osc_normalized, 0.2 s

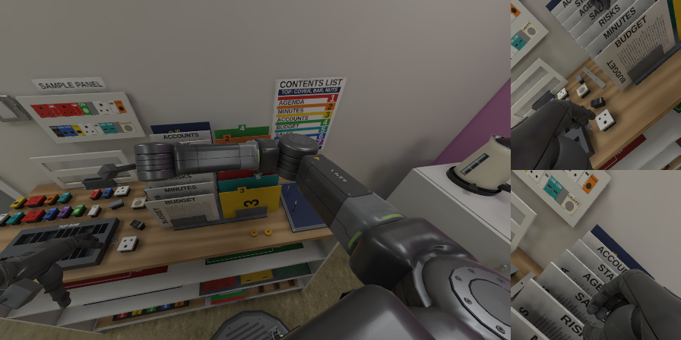R 546 25 216, 30 -7 -95, 95 -10 31, 13, tips 15 33 125, 21 60 126, 4 61 126, -12 62 122, -28 64 109. L 360 269 143, 0 0 -100, -94 34 0, 96, tips 15 12 123, 21 -106 124, 4 -106 125, -13 -107 122, -28 -104 102. Base. Camera 76 -32 581, 67 -31 -67, -41 -91 1

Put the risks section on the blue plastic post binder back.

[0.002, 0.000, -0.098, 0.000, 0.000, 0.000, 0.72, 0.000, 0.000, 0.000, 0.000, 0.000, 0.000, 0.000, 0.000, 0.000, 0.000, 0.000, 0.000, 0.000, 0.000, 0.000, 0.000, 0.000, 0.000, 0.000, 0.000, 0.000, -1.00, 0.000, 0.000, 0.000, 0.000, 0.000, 0.000, 0.000, 0.000, 0.000, 0.000, 0.000, 0.000, 0.000, 0.000, 0.000, 0.000, 0.000, 0.000]
